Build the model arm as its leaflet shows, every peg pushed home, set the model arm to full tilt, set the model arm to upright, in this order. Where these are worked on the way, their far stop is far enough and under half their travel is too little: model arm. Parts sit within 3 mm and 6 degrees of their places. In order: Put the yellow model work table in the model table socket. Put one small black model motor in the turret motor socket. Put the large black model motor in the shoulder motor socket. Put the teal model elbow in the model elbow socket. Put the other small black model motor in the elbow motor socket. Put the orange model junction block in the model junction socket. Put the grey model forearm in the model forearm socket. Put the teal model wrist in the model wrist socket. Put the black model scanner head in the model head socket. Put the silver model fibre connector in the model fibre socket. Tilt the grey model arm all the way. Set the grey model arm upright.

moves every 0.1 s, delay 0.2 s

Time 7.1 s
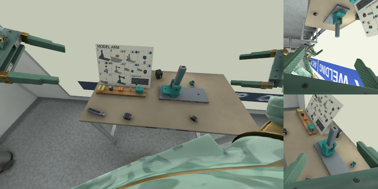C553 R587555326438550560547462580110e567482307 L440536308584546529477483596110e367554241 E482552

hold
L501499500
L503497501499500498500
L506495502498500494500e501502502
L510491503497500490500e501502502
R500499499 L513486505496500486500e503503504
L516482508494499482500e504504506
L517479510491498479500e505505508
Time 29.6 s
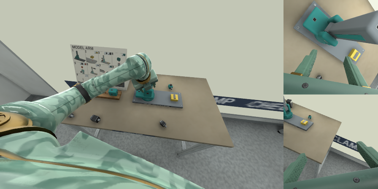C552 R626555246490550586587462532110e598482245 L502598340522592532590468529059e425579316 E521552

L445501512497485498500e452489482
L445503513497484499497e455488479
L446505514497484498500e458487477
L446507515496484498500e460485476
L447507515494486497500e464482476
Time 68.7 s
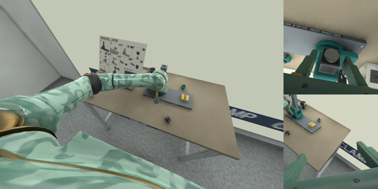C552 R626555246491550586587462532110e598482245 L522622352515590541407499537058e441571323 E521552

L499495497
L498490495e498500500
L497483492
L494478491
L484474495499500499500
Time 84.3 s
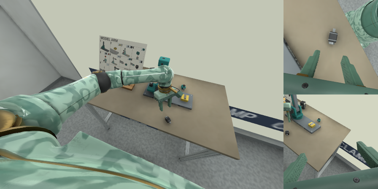C552 R626556246491550586587462532110e598482245 L531624321516594470411500454048e451568323 E521552

hold
hold
L500499500
hold
L502503497
L504508494
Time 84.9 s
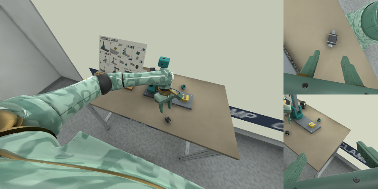C552 R626556246491550586587462532110e598482245 L531626320516594470412500453048e452570322 E521552

L507516489
L509522486499500499500
L509523485
L508519488
L506515490
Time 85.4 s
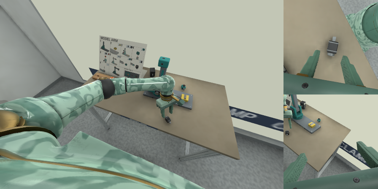C552 R626556246491550586587462532110e598482245 L535634315516594469412500453048e454574319 E521552

L503511493
L502507495
L502504497
hold
hold
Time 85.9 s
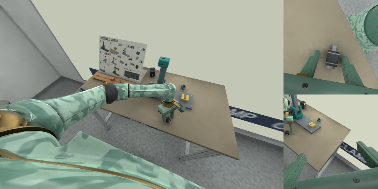C552 R626556246491550586587462532110e598482245 L537641310516594469412500453048e457578315 E521552

hold
L499500500500500500496
hold
L499500499500500500496
hold
L500499500500500500496
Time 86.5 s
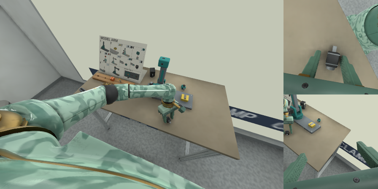C552 R626556246491550586587462532110e598482245 L537641310516594469412500453039e458578315 E521552

L500499500
hold
hold
L500500500500500500496
hold
hold
